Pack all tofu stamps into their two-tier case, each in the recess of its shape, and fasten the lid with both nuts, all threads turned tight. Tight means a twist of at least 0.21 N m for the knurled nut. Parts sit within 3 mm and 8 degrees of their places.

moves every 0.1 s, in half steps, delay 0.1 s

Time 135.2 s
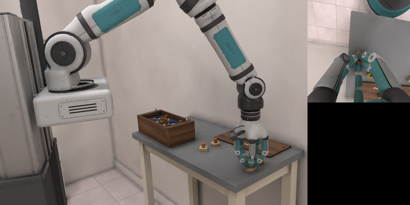C514 R571611460500600500521500598011t500488648i513496648m509512648r492511648l487496647e512465456

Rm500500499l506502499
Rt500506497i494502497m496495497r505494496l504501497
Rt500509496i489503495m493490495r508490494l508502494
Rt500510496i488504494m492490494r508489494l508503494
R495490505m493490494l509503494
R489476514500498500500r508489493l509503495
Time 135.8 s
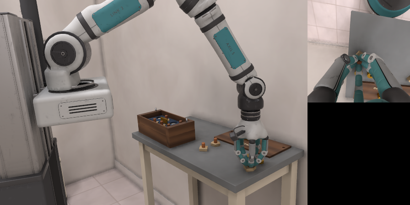C514 R571611460500600500521500598010t500489648i512496647m508511647r492510648l489496647e512464456

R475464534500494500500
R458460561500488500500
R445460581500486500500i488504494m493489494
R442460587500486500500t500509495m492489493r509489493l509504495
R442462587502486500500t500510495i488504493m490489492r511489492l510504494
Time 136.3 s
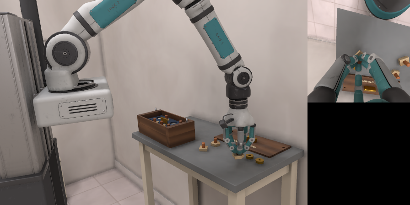C514 R561601475500600500512500599005t500491647i510497646m507509646r494508647l491496645e503454466

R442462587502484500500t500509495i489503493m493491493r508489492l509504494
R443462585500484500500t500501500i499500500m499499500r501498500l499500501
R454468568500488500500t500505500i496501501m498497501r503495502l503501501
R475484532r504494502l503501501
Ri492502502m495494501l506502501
